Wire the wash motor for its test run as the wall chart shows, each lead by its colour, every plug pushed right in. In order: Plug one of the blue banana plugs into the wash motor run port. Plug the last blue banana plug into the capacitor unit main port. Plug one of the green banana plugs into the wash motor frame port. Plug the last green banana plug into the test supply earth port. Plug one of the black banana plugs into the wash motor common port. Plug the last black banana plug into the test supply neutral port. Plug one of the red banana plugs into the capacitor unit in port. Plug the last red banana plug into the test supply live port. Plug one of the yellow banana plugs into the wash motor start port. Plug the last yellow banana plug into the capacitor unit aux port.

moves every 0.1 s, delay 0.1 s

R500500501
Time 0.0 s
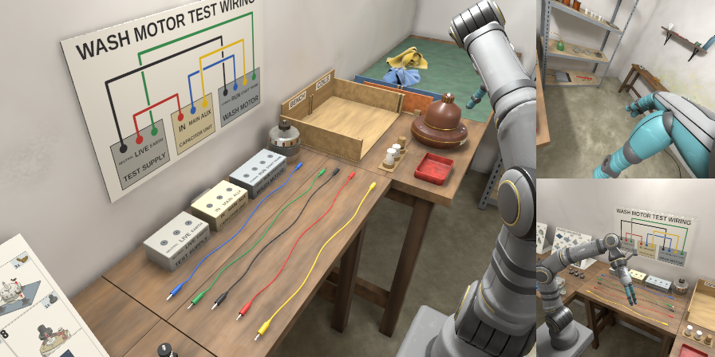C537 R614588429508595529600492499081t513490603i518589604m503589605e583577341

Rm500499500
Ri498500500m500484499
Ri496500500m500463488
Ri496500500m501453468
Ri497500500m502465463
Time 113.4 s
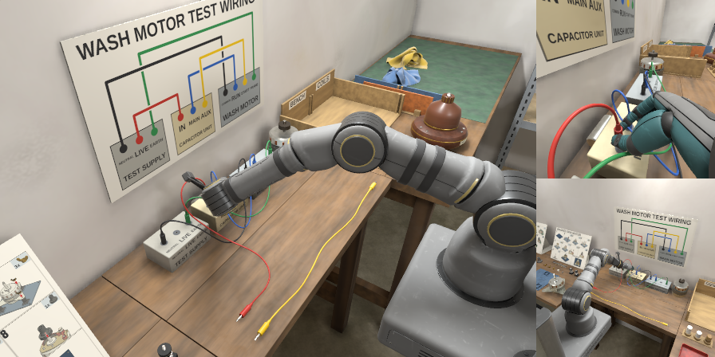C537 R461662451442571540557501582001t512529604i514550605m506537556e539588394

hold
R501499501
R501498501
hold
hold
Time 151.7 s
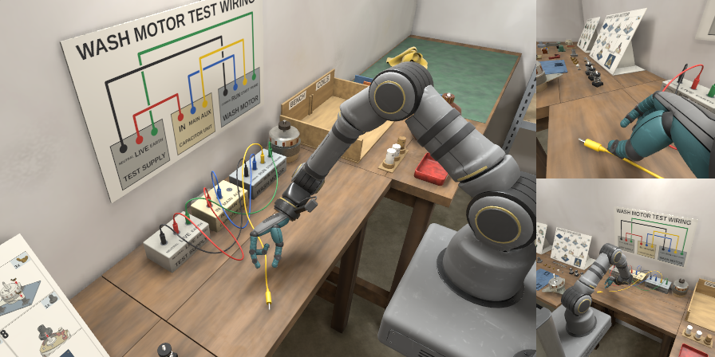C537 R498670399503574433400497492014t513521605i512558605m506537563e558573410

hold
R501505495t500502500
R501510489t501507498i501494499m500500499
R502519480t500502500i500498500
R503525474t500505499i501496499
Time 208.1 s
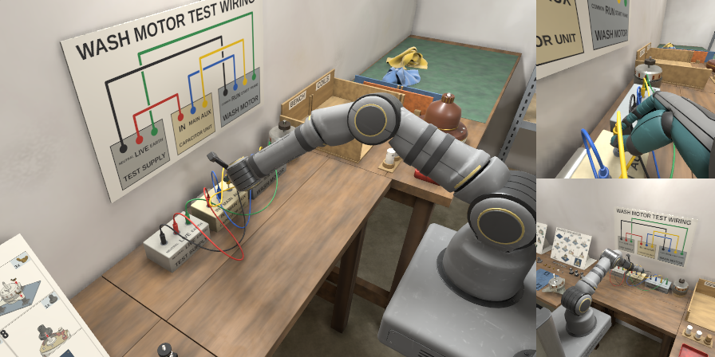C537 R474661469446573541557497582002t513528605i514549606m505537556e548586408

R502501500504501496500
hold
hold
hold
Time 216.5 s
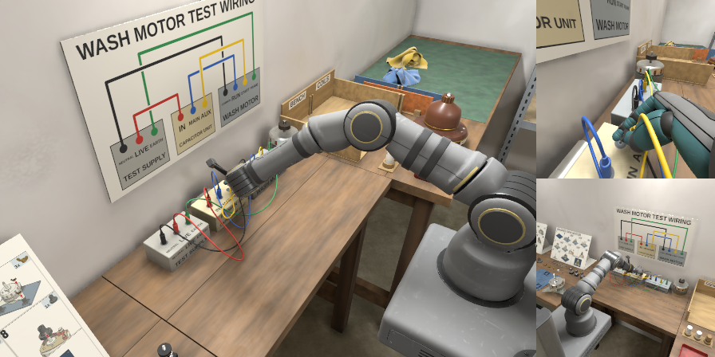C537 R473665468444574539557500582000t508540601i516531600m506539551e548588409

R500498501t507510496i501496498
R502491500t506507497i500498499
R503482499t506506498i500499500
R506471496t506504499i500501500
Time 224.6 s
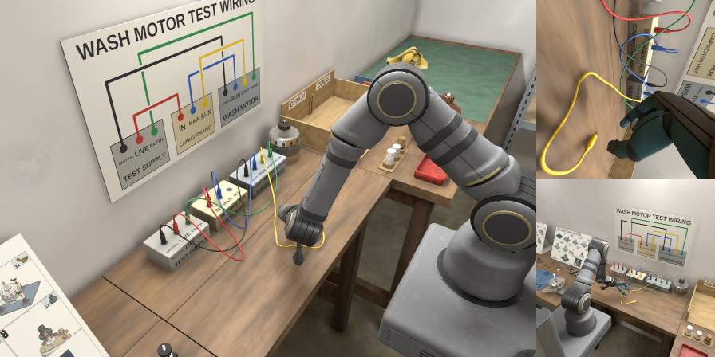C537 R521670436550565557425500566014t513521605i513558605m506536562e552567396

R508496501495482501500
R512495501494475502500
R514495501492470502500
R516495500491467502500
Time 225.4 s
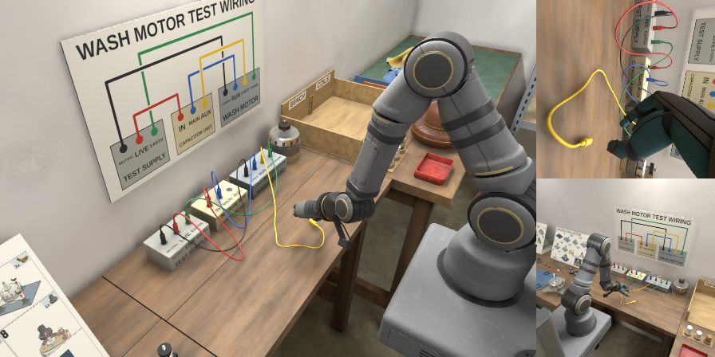C537 R527668437512575566401502516014t513521605i513558605m506536562e569555399

R519502501490465503500e543496525
R519502502491466503500e543499527
R518503503491468502500
R516502503493472502500
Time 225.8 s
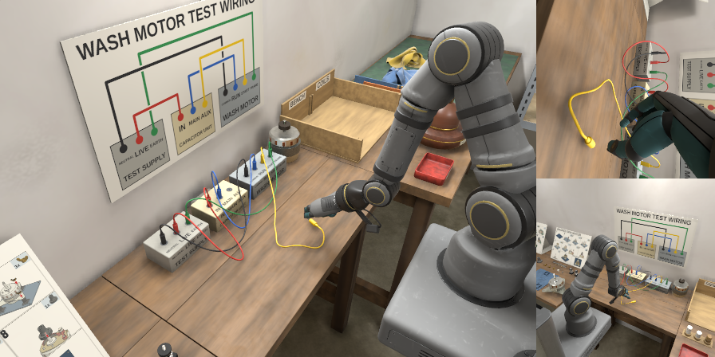C537 R532669437485581557403499477014t513521605i513558605m506536562e581554406

R512502503494478501500
R509502502496485501500
hold
hold
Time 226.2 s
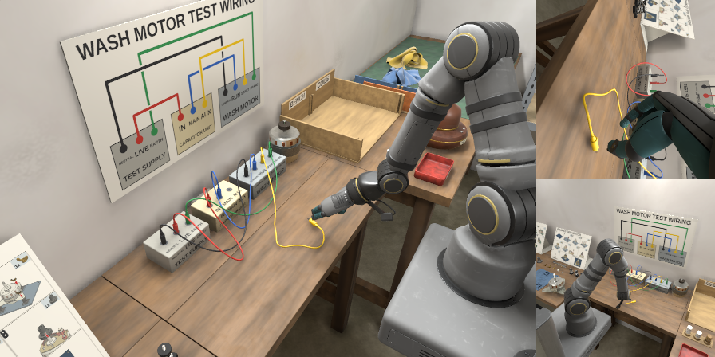C537 R535669437476583551408497462014t513521605i513558605m506536562e587555410

hold
hold
hold
R498505503t500502500i500498500
R496511507500499500500t500506499i500495499
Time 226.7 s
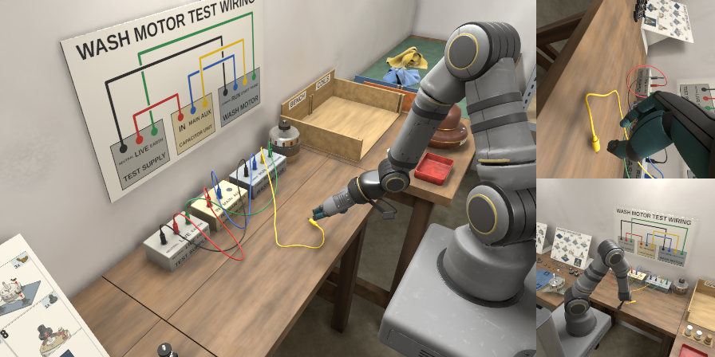C537 R535670437475583550408496461013t513521605i513558605m506536562e587555410

R494520512t500502500i500498500
R492526516t500505499i500496499
R492528516500499500500t500499500i500501500
R493525514
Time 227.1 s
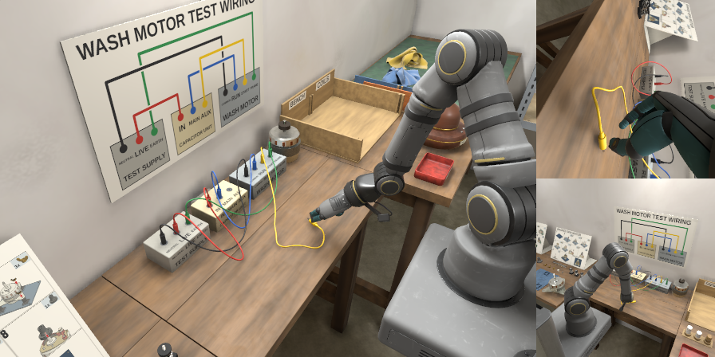C537 R533677442475583550408496460008t513525604i513554605m506536562e585562417

R494520510
R496515508
R497510505
hold
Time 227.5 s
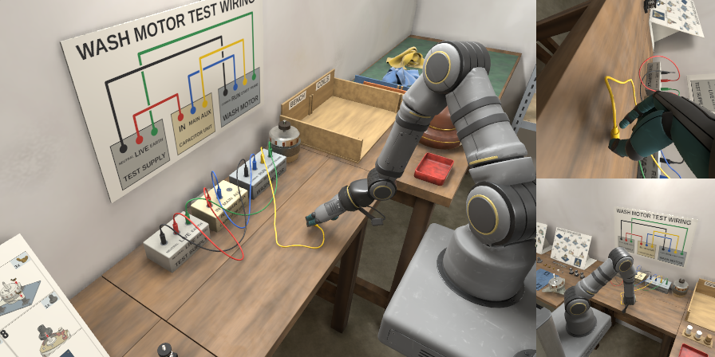C537 R531682444475583550409496460010t513523604i513555605m506536562e584567421

hold
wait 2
Rt500504500i500497500
hold
Rt500504500i500497500
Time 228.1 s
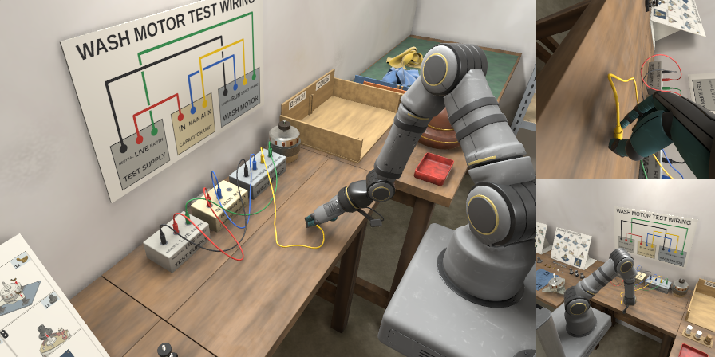C537 R531682444475583550409496460008t513525604i513554605m506536562e583567421

Rt500503500i500496500
Rt500503500
Rt500503500i500496500
Rt500499500i499500500
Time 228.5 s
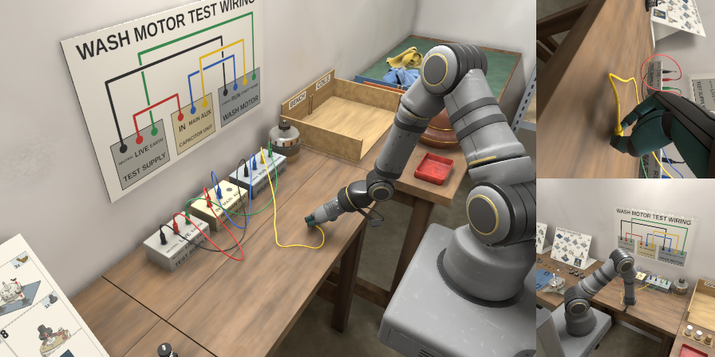C537 R531682444475583550409496460002t513528604i513551605m506536562e583567421

Rt500503499i500496499m500500499
Rt501508497i502492497m500500497
Rt501509497
Ri501492497m500500497
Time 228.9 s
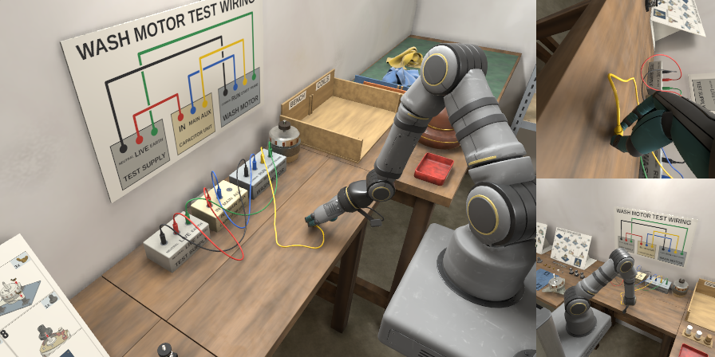C537 R531682444475583550409496460001t513529604i514549605m506536561e583567421

Rt501508498m500500497
hold
Rm500500497
hold
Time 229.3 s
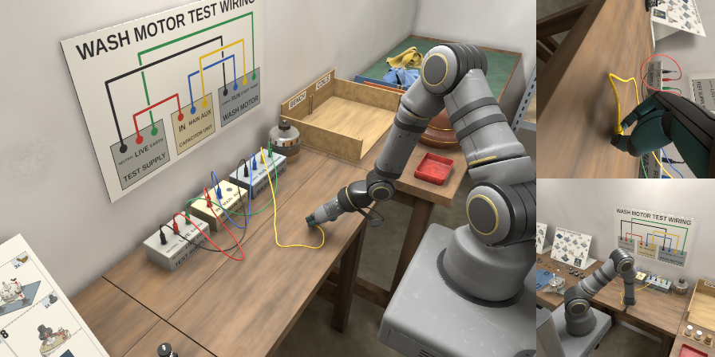C537 R531682444475583550409496460001t513529604i513549605m506537556e583567421

R500500500
R500496500m500500498
R500488500
R501477499498503502500
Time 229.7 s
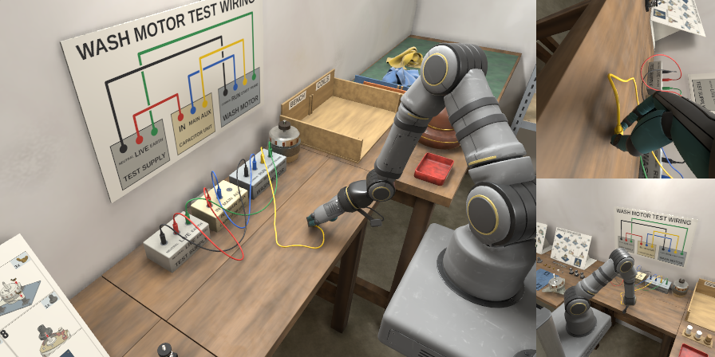C537 R531681444475583550409496460001t513529604i513549605m506537555e584567421

R502467497496507505500m500501498
R503462494493512508500
R504461492491516510500
R504463492490517511500
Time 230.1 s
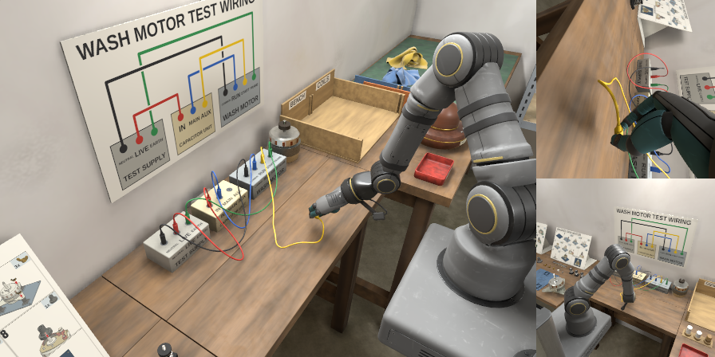C537 R532670442474584547405487471001t513529604i513549605m506538553e587559414

R505466492490518511500
R504471493491515510500
R503477495493512508500
R502485497495508505500
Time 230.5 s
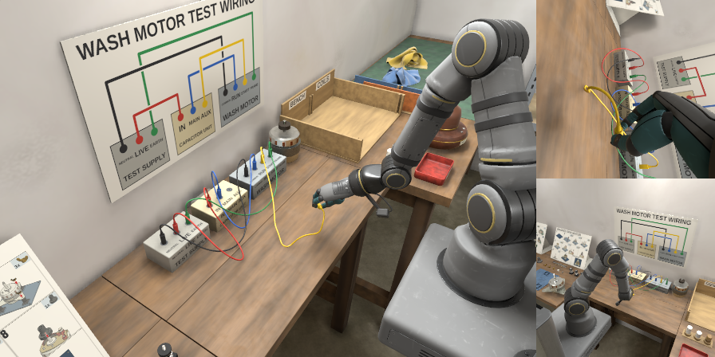C537 R533661440473586544404475488001t513529604i513549605m506538553e590553407

hold
R500496499
hold
R500499500500500501500
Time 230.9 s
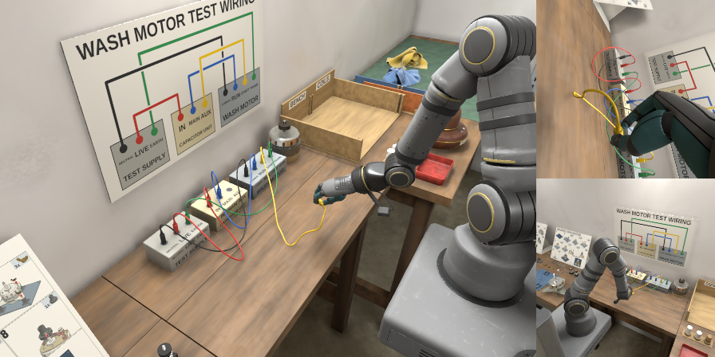C537 R533660440473586543404474491001t513529604i513549605m506538553e591552405

hold
hold
hold
R497499502496503501500
R494497503492506502500
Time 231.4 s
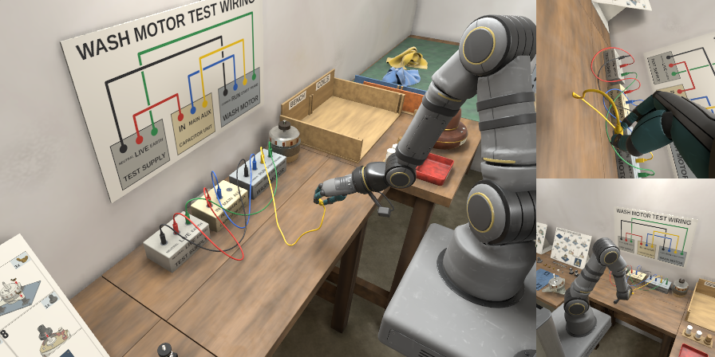C537 R533660440472586542404472493001t513529604i513549605m506538553e591552406

R490495505484511504500
R486492507478516505500
R483491509472520507500
R481490511469522508500
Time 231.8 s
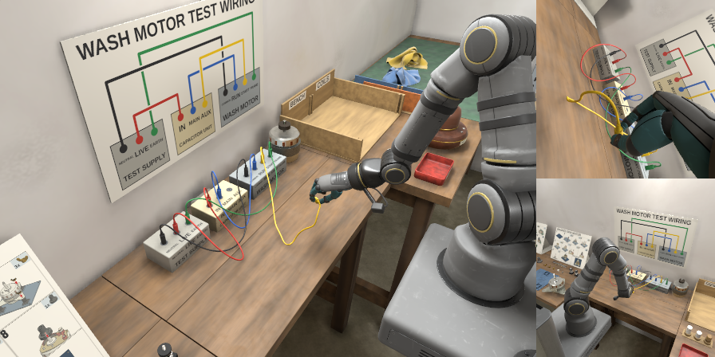C537 R530658441473591530406468510001t513529604i513549605m506538553e591551405

R481490511467523509500
R480490511467524509500
R480490511467525509500
R479490511468526510500
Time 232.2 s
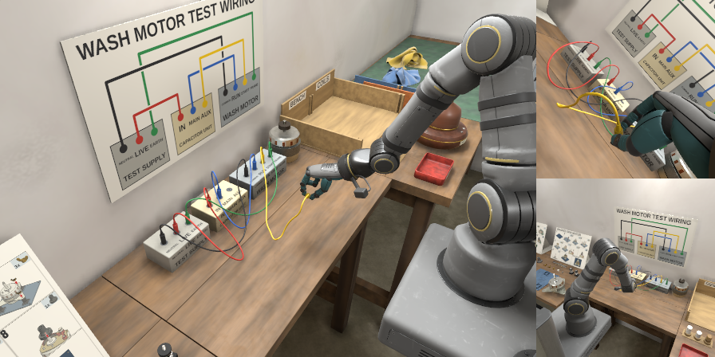C537 R523655444467594502417470548001t513529604i513549605m506538553e592552406

R479489511470528511500
R478489510472529511500
R477489510475532511500
R476489509477534511500
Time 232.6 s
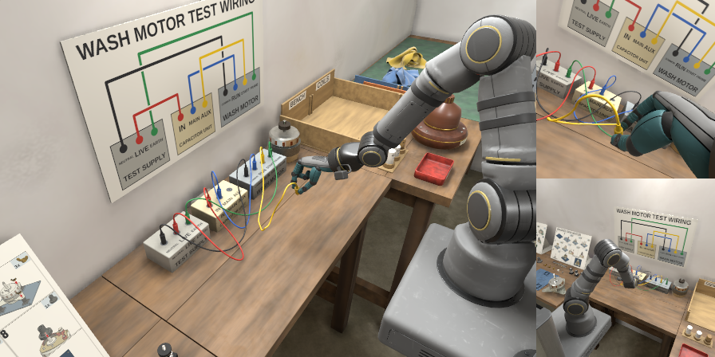C537 R517652446456589488436478574001t513529604i513549605m506538553e591553407

R475489509481536511500
R475489508484537510500
R475488508487539509500
R474487508490540508500
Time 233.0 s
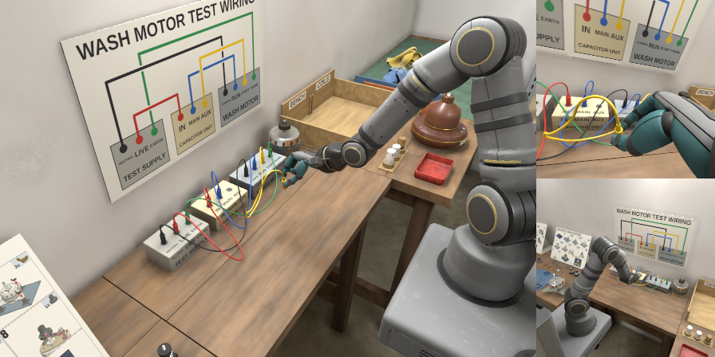C537 R509649449442581491471489595001t513529604i513549605m506538553e584552403

R473487508492541507500
R472487508494542506500
R470487509495542506500e463508480
R466488511496542505500e463514490
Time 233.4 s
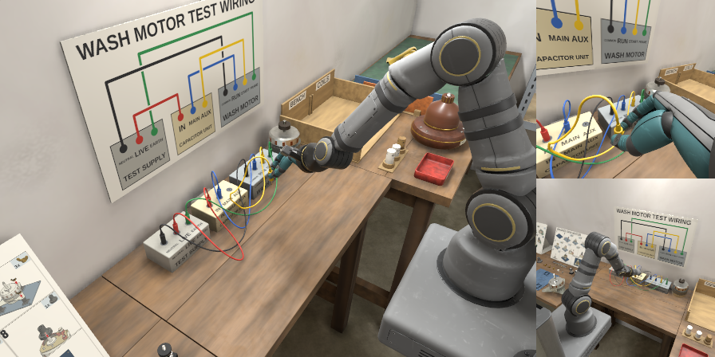C537 R500644453436576511513496599001t513529604i513549605m506538553e573552396

R456490518496538505500
R447493525497534504500
R440498532499526504500
R440505535500519503500
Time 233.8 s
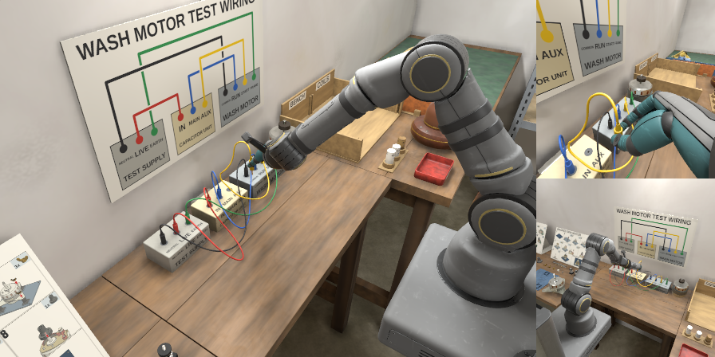C537 R486641460440573532548501588001t513529604i513549605m506538553e560560398

R453520530501512503500
R469534521502507502500
R485544511
R495547505
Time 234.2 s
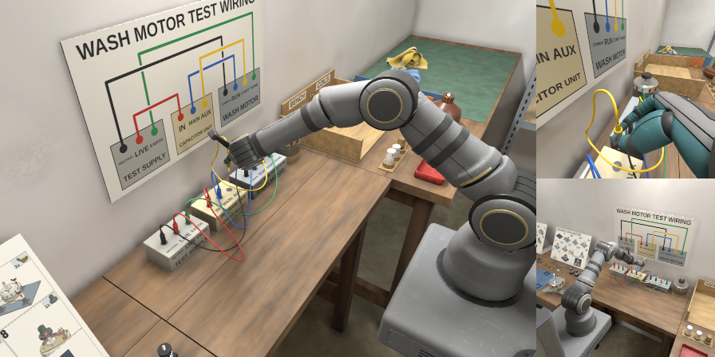C537 R474651468443572540558501582001t513529604i513549605m506538553e549576402

R499541502
R501533501
R501520501
R501511501
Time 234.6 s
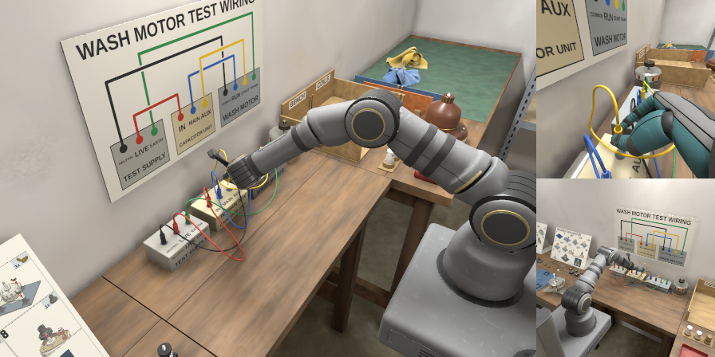C537 R474661469443571540558500582001t513529604i513549605m506538553e546583403

hold
hold
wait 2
R501501500
R502503499
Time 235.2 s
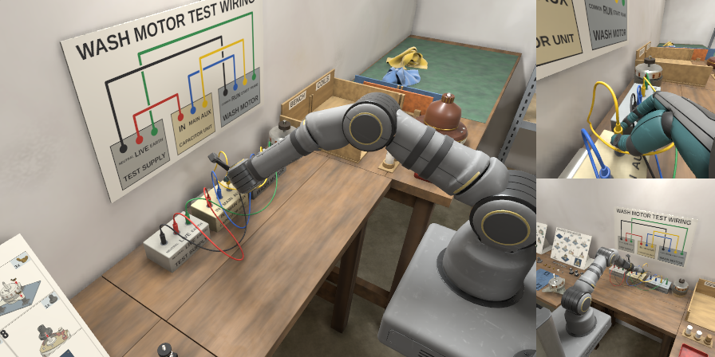C537 R474661469443571540558500582001t513529604i513549605m506538553e546584403

R502506499
R501507499499500500500
hold
hold
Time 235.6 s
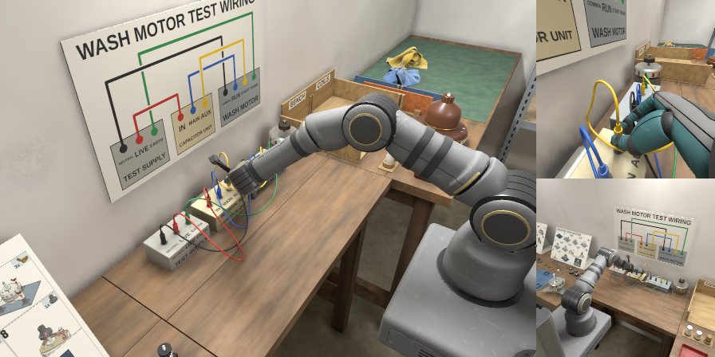C537 R474663468443572540558501582001t513529604i513549605m506538553e545584403

hold
hold
R501497501
R500495500
R500494496
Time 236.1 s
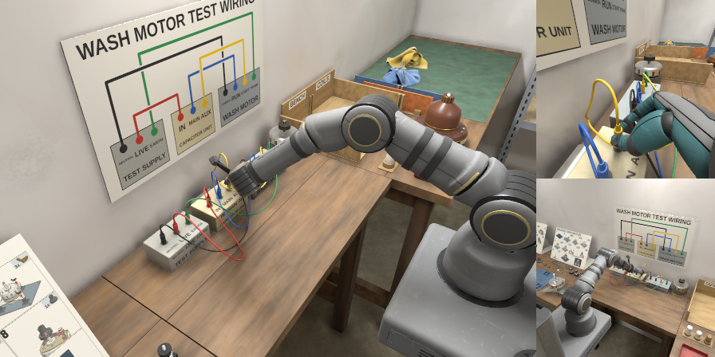C537 R474663468443572540558501582001t513529604i513549605m506538553e546584403

R499496491
R499498487
R498499487
R499499490
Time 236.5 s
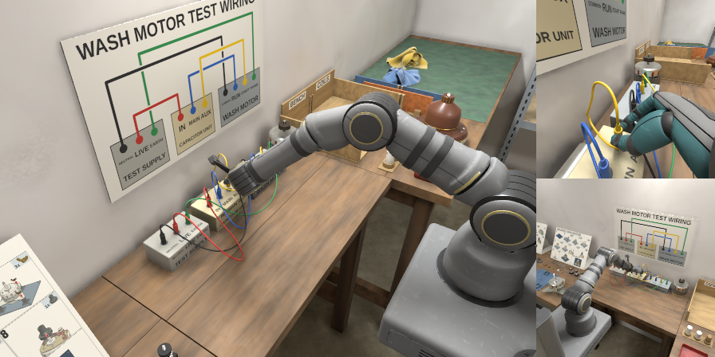C537 R474662465443572539557501582001t513529604i513549605m506538553e545583402

R500499496
R501499503
R502499509
R502499513
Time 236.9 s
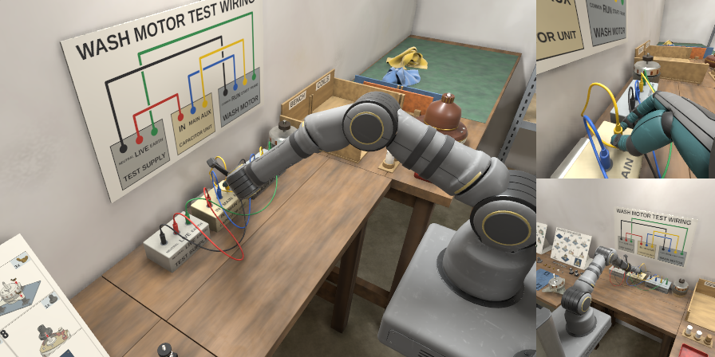C537 R473662464443572540558501582001t513529604i513549605m506538553e545583402

R503499514
R502499511
hold
hold
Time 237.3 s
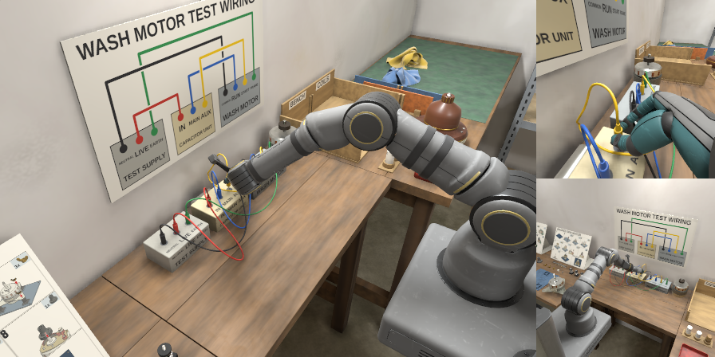C537 R474662468443572540558501582001t513529604i513549605m506538553e546583403

hold
hold
R501500502
R501500503
hold
